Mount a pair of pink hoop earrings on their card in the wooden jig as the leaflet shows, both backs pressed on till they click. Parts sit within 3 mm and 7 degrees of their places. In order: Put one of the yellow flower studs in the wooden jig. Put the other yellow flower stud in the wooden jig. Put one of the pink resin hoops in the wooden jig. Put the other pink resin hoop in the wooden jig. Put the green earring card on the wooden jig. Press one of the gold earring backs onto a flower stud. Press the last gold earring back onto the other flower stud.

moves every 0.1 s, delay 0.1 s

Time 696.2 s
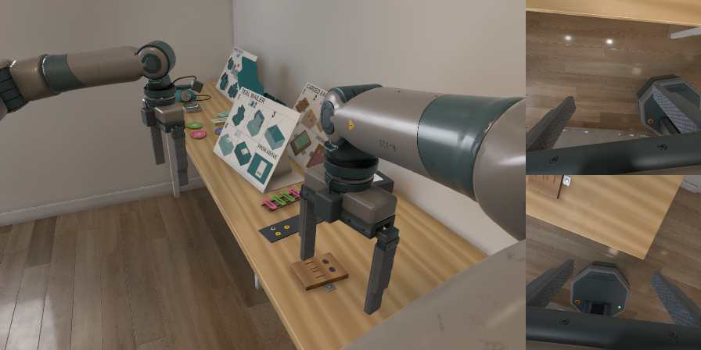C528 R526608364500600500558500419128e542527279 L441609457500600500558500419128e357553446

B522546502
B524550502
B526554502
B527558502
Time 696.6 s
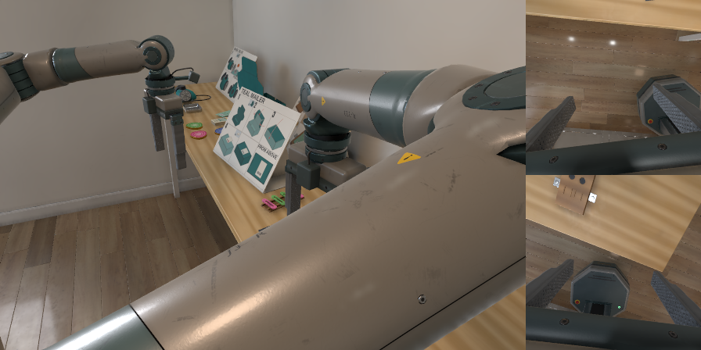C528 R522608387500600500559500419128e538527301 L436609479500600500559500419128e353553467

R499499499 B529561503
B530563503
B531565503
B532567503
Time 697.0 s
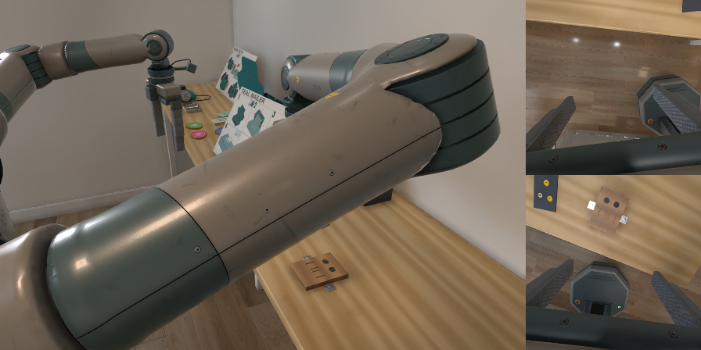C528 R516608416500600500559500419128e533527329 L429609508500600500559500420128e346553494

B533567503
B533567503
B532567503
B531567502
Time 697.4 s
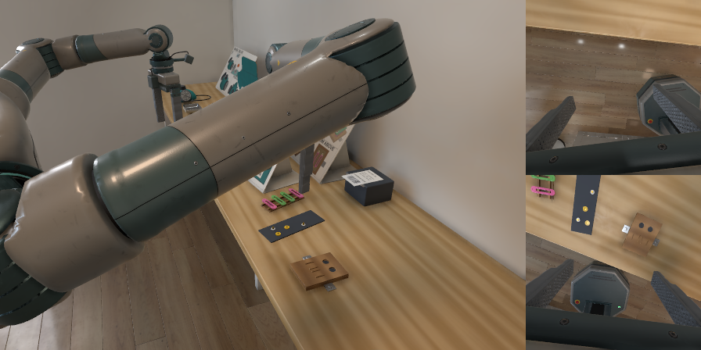C528 R509608449500600500560500420128e527527362 L422609539500600500560500420128e339553525

B531565502
B530563503
B529560503
B527557502
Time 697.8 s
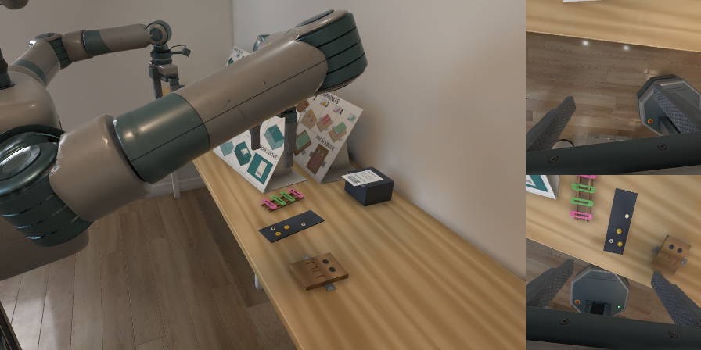C528 R502608479500600500561500421128e521527393 L414609569500600500561500421128e331553555

B526553502
B524549502
B522545502
B519541502
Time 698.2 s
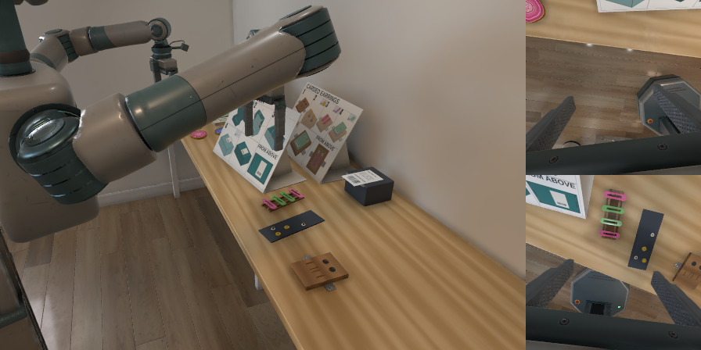C528 R497608504500600500561500421128e516527418 L409609594500600500561500421128e326553579

B516535502
B514529501
B511523501
B508518501
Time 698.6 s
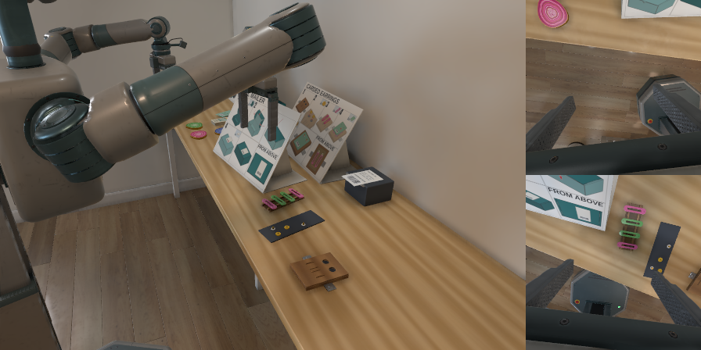C528 R493608520500600500561500421128e512527436 L404609609500600500562500421128e321553596

B505512500
hold
hold
hold
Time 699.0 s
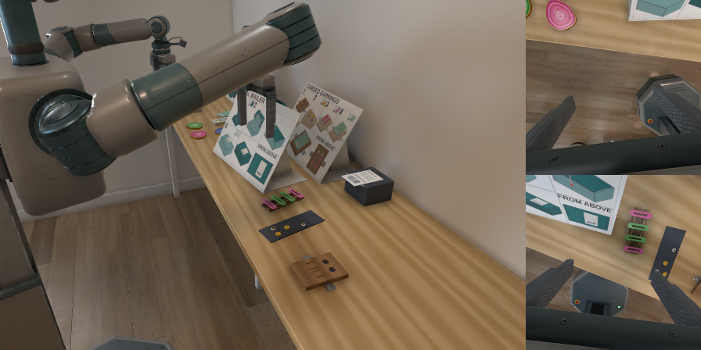C528 R492608525500600500561500421128e511527441 L403609614500600500562500421128e320553602

hold
hold
hold
hold
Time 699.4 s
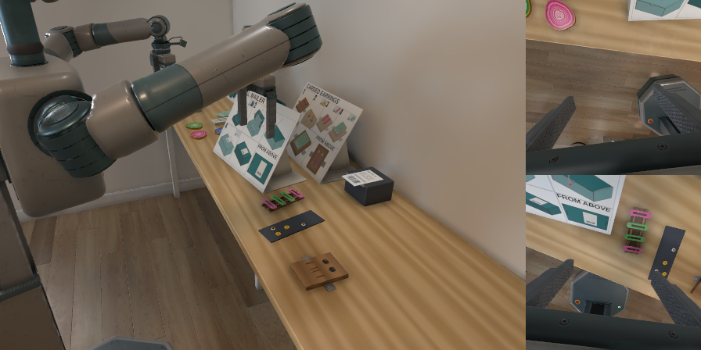C528 R492608524500600500561500421128e511527442 L403609613500600500562500421128e320553601

hold
hold
R504509490500500500482
R509519481500501500460
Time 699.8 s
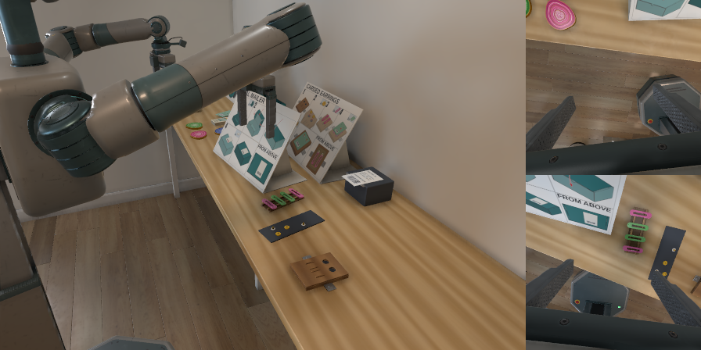C528 R492608524500600500562500421128e511527442 L403609613500600500562500421128e319553601

R516533470500501500460
R521541461500501500460
R524548456500501500461e519526465
R524550454500501500464e518526463
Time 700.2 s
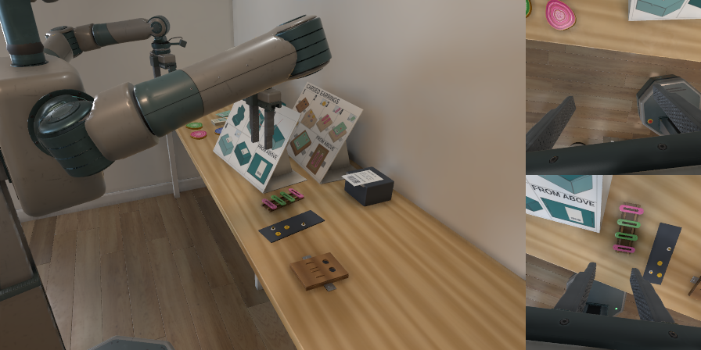C528 R498619515500600500561500421047e515532435 L403609613500600500562500421128e320553601

R524550454e516527463
R524550454500501500500e515529462 L499499499
R524550454500502500500e513530462
R524550454e511530463
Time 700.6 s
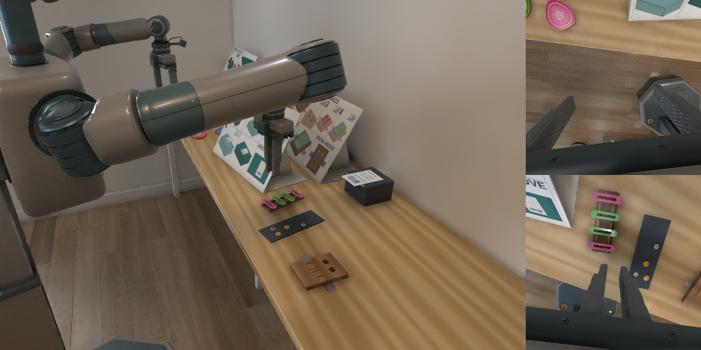C528 R506635501500600500560500420021e521540422 L403609613500600500562500421128e319553601

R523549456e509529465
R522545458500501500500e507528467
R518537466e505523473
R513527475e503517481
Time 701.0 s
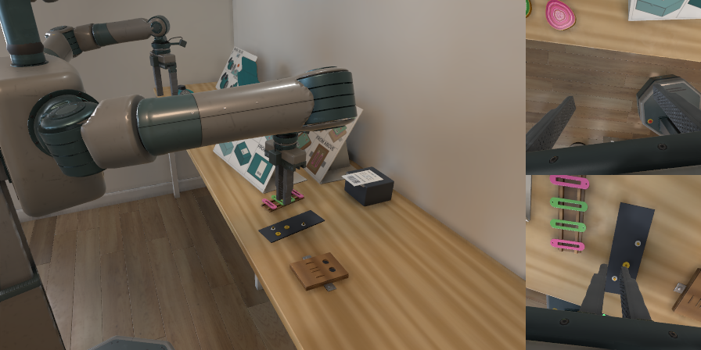C528 R514651487500600500559500419021e524550410 L403609613500600500562500421128e319553601

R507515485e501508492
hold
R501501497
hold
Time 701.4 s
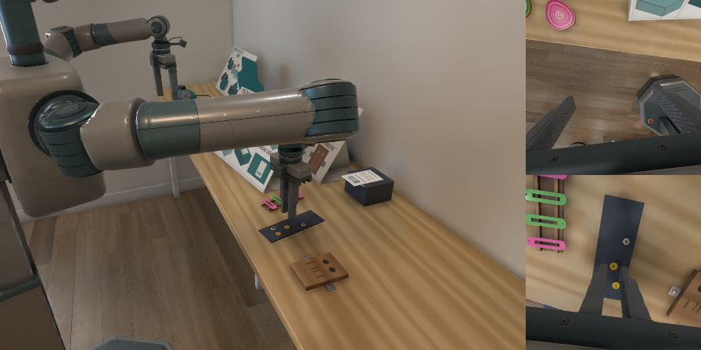C528 R516657482500600500558500419021e525554405 L403609613500600500562500421128e319553601

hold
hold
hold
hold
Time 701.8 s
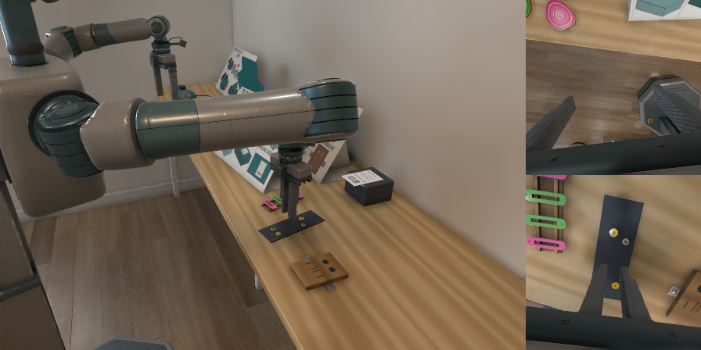C528 R516657482500600500558500419021e525553405 L403609613500600500562500421128e319553601

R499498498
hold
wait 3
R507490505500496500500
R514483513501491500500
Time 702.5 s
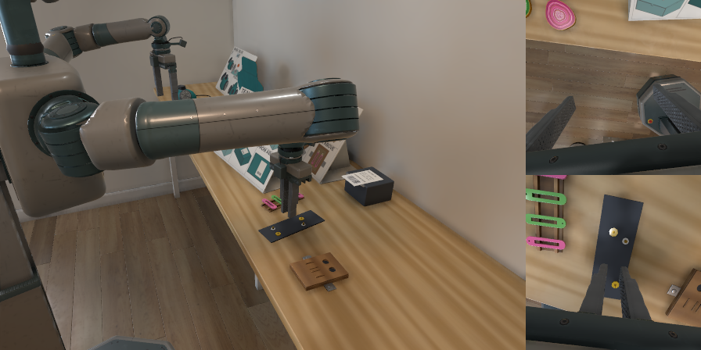C528 R516656482500600500558500419021e525553405 L403609613500600500562500421128e319553601

R523487523501485500500
R527499528500482500500
R527512526500483500500
R522517520500487500500
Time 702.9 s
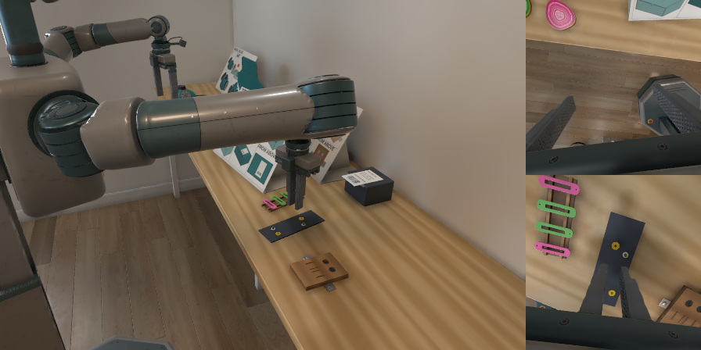C528 R522653488500600500569500427021e525553409 L403609613500600500562500421128e319553601

R514513511501492499500
R507507504501496499500
R502501500
hold
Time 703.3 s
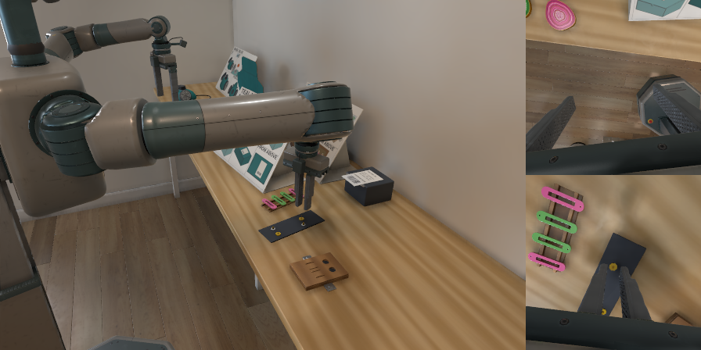C528 R528658493500600500577500436021e525557414 L403609613500600500562500421128e319553601

hold
hold
R500507499
R500513499
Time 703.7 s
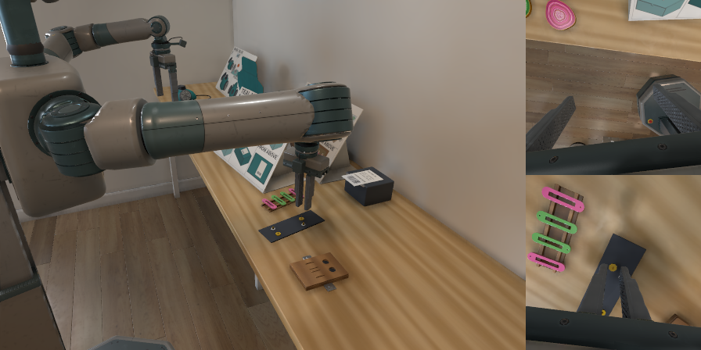C528 R528658493500600500577500436021e525557414 L403609613500600500562500421128e319553601

R500518499
R500517499
R500517499e500509507
R499516499 Le504501501
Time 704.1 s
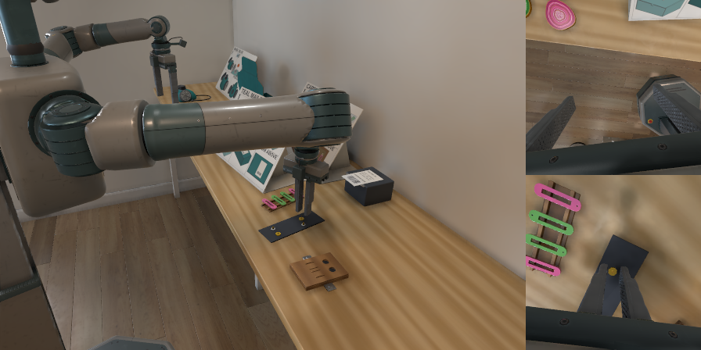C528 R528663494500600500577500436021e525560415 L403609613500600500562500421128e319553601

R500513499e499506507
R500509499e499506506 Le504505501
R500503499
hold
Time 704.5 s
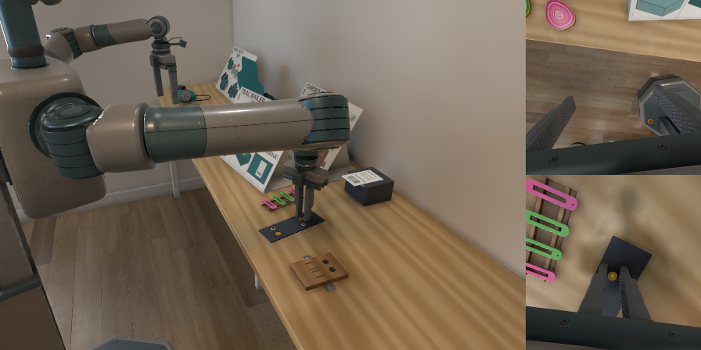C528 R528668494500600500577500436021e525562417 L403609613500600500562500421128e319554601

hold
R500499498500500500494
R500499499
hold
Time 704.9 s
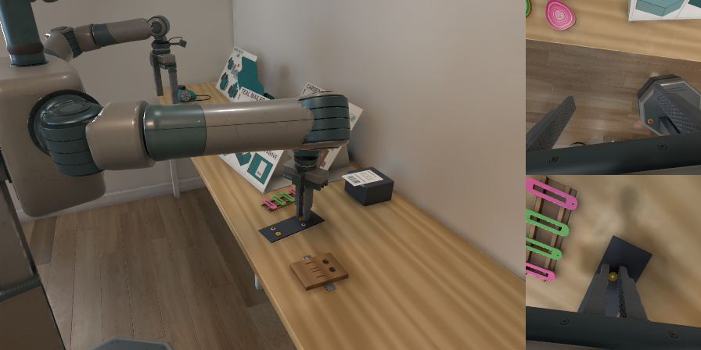C528 R528668493500600500577500436015e525562417 L403609613500600500562500421128e319553601

hold
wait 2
R499497499
R499494499
R499488499
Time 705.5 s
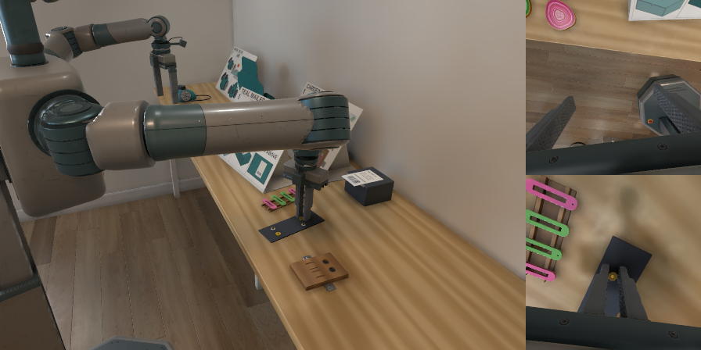C528 R528668494500600500577500436016e525562417 L403609613500600500562500421128e319553601

R500482499
R500479499
R500480498
R499486498
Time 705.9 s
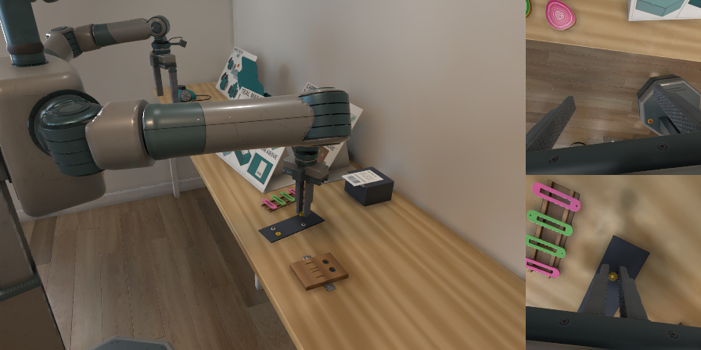C528 R528663494500600500577500436016e525560416 L403609613500600500562500421128e319553601

hold
hold
hold
hold
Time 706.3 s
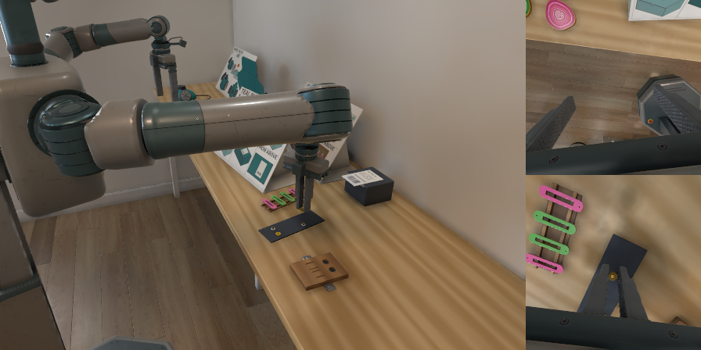C528 R528660494500600500577500436016e525558415 L403609613500600500562500421128e319553601

R502489488500502500500
R505480476500504500500
R509473459500506500500
R511474447500507500500
R513482437500508500500e497488442
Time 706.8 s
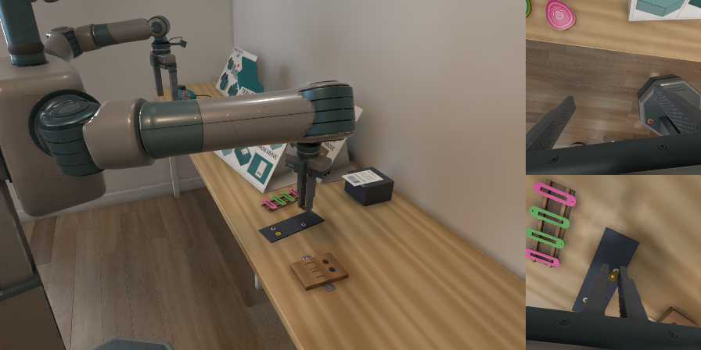C528 R530655488500600500575500434016e525555408 L403609614500600500562500421128e319553601

R514490432500508500500
R515497430499509500500
R515501430499509501500
R514509433499508501500
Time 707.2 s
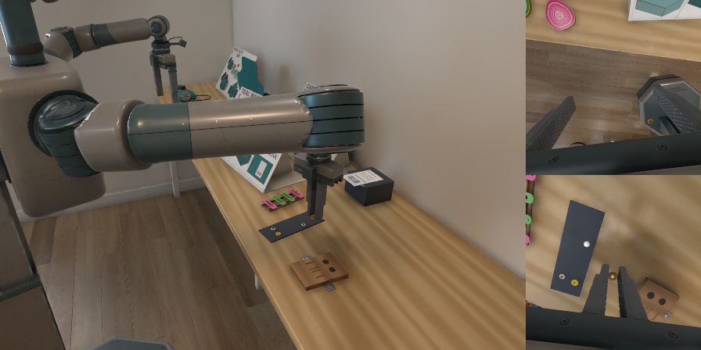C528 R534651467501600501569500427016e523552388 L403609613500600500562500421128e319553601

R513517438500508500500
R510522450500507500500e490511464
R507522463500506500500
R504515479
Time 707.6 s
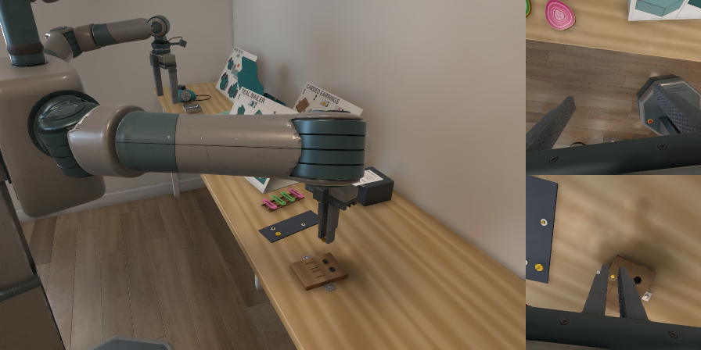C528 R539655447500600501562501421016e520556369 L403609613500600500562500421128e319553601

hold
hold
hold
hold
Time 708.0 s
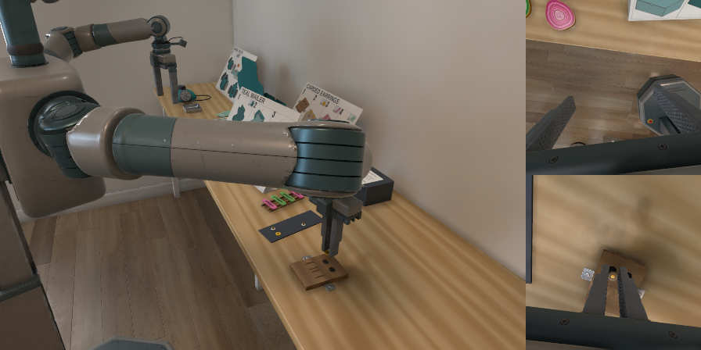C528 R540659442500600500559500419016e519557366 L403609613500600500562500421128e320554601

R498507499
R497514499499500500500
R497518499
R498515499
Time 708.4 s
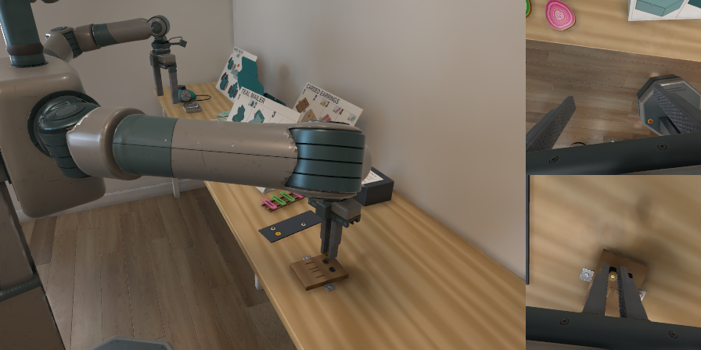C528 R540662441500600500559500419016e519558367 L403609613500600500562500421128e320553601

R499510500
R499506499
R499503499
hold
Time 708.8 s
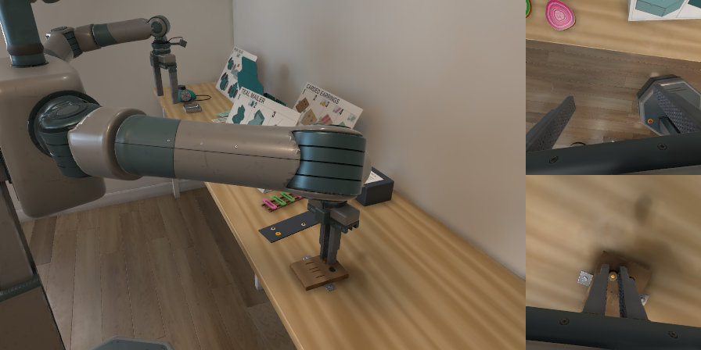C528 R540665441500600499559500419016e519560368 L403609613500600500562500421128e320554601

hold
hold
R500499500
hold
hold
R499499500
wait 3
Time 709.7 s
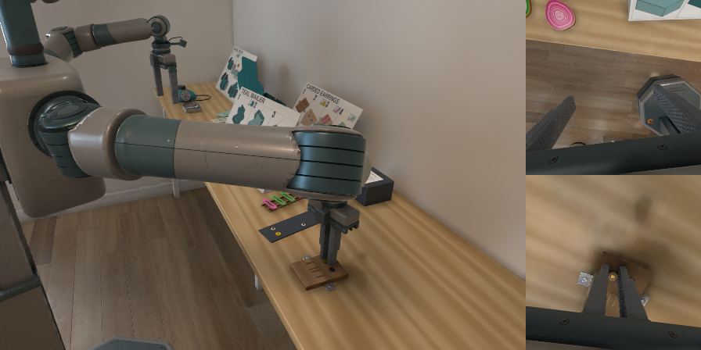C528 R540666442500600499559500419016e520560368 L403609613500600500562500421128e320554601

R499499500500500499504
hold
hold
R500499499
R500498499
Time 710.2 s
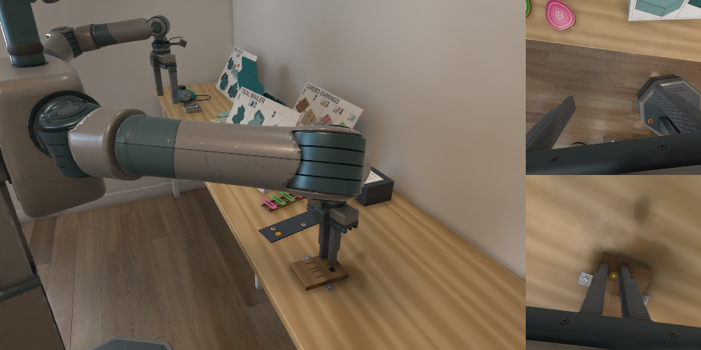C528 R540666442500600499559499419020e520560368 L403609613500600500562500421128e320554601

R499489500
R496479502501502500500
R490470509501507500500
R482468516500513501500
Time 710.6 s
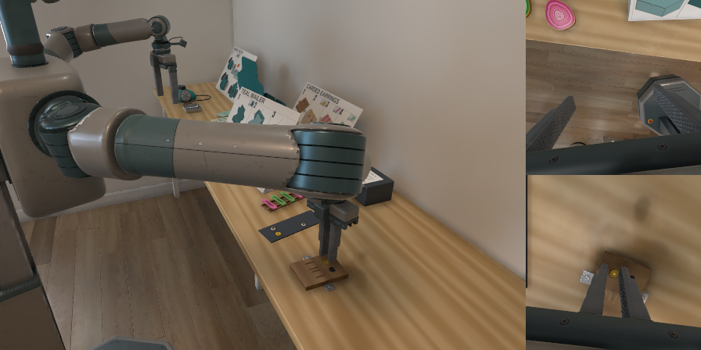C528 R539662442501600500558499419020e519559368 L403609613500600500562500421128e320554601

R475469525500518501500e505485518
R470473531500521500500e506483523
R466482535500523500500
R463489537500523500500
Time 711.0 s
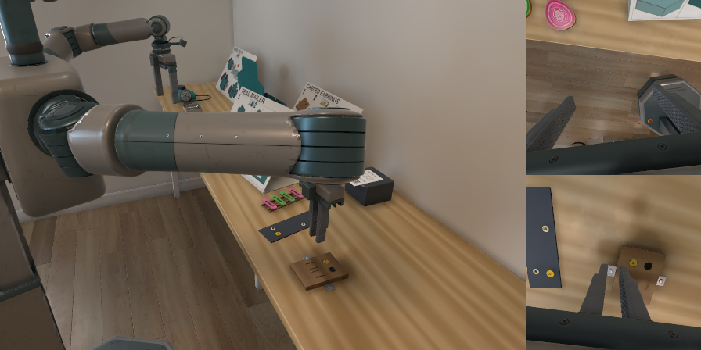C528 R532652451501600500541500409020e520554371 L403609613500600500562500421128e320553601

R461495539500523500500
R461500539501523500500
R463508537501522500500e508499545
R467515533501521501500e507503544
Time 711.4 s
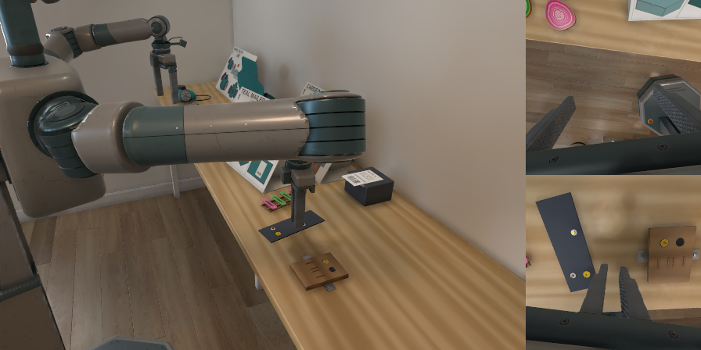C528 R519651463501600500516500401020e523552383 L403609613500600500562500421128e320554601

R474518526500518501500e506508537
R480517519501514501500e504511528
R488512511501509500500
hold
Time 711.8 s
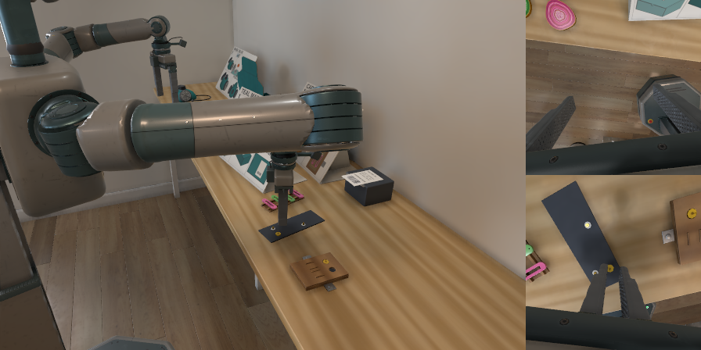C528 R511657472500600500496500400020e525554395 L403609613500600500562500421128e320553601

hold
hold
hold
R500507499
R501513499
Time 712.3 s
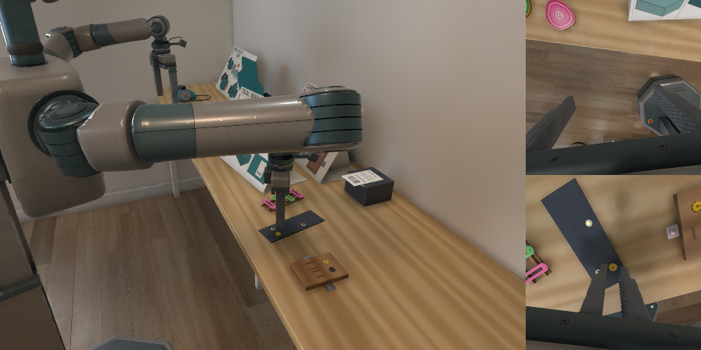C528 R510658473500600500494500400020e525554397 L403609613500600500562500421128e319553601

R501518498
R501517499500500500500
R500517498
R500516499
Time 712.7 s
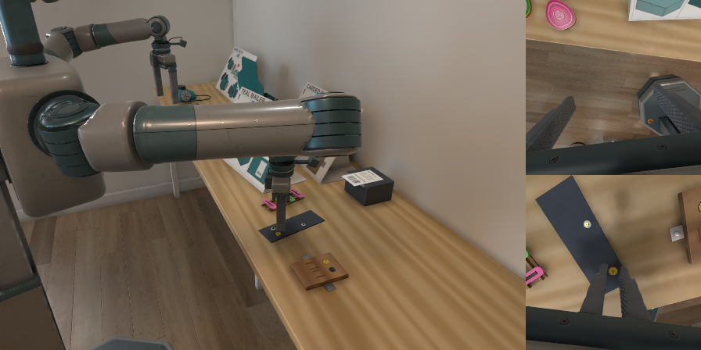C528 R510663473500600500494500400020e525557398 L403609613500600500562500421128e320553601

R500513499
R499509499
hold
hold
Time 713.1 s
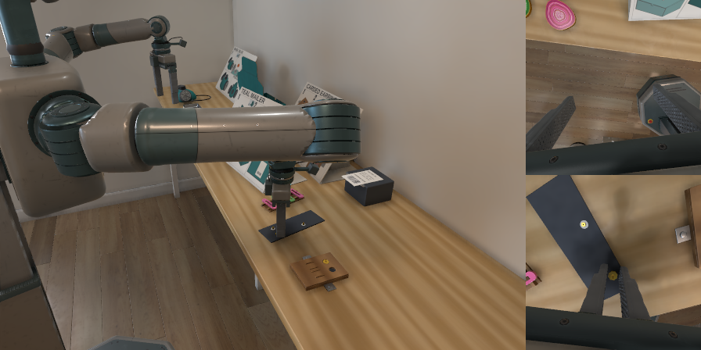C528 R510667473500600500494500400020e525560399 L403609613500600500562500421128e320553601

hold
R500499499500500500495
hold
hold
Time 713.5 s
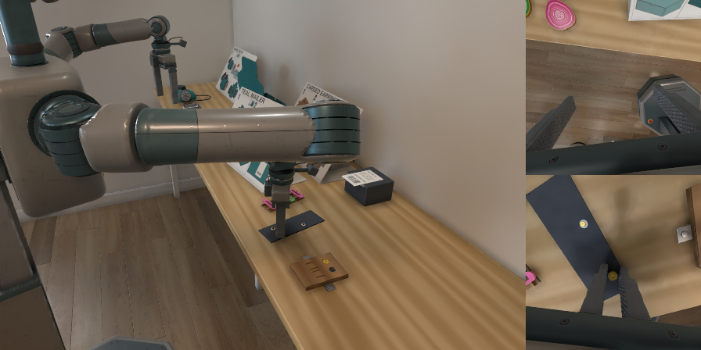C528 R510668473500600500494500400016e525561399 L403609613500600500562500421128e319553601

hold
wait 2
R499497499
R499494499
R500488499
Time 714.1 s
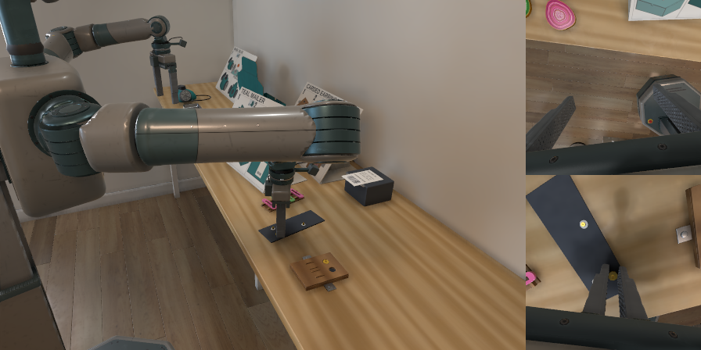C528 R510667473500600500494500400016e525561399 L403609613500600500562500421128e319553601

R500482499
R500479499
R499481498
R499487498e499491501
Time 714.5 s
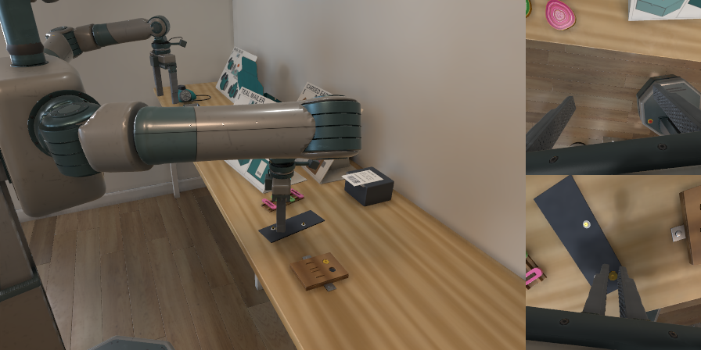C528 R510662473500600500494500400016e525558397 L403609613500600500562500421128e320553601

hold
R499497499
hold
R500499499500500500497
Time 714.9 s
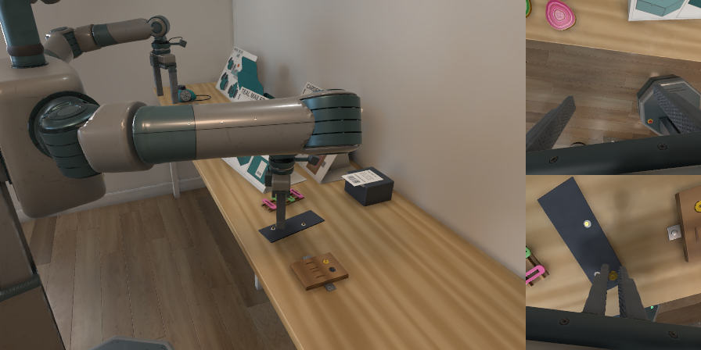C528 R510660473500600500494500400016e525556397 L403609613500600500562500421128e320554601

R500499499500500500509
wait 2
R506490491500503500500
R513481482500507500500
R524474468501512500500
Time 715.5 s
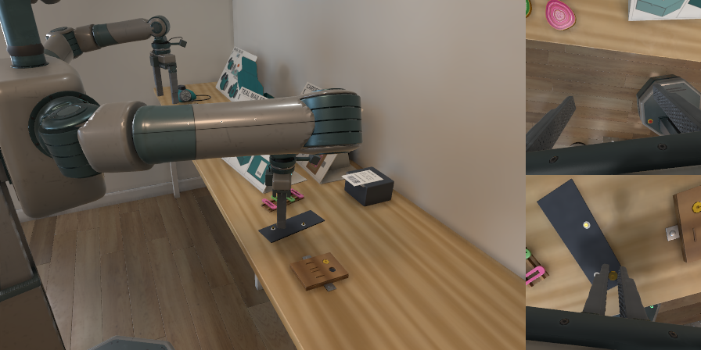C528 R511658472500600500492500400016e525555397 L403609613500600500562500421128e320554601

R531474458500515501500
R538481450500516500500e489494445
R541490446500517500500e488500449
R543497445500517500500e487504452
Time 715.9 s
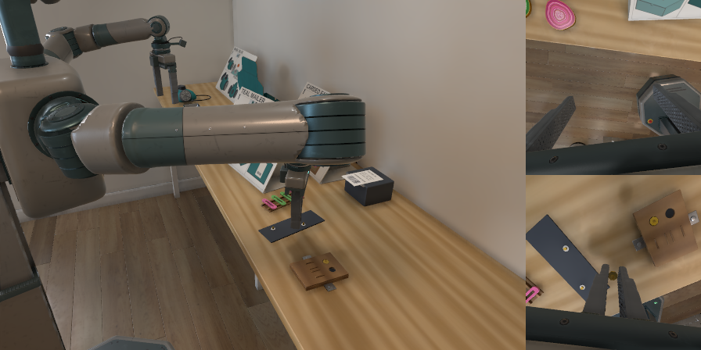C528 R522651459500600501476501403016e522553381 L403609613500600500562500421128e319554601

R542501445499517500500e486506454
R540509448499516500500e487509461
R537517452499515499500e489512469
R530522461500513499500e493512481
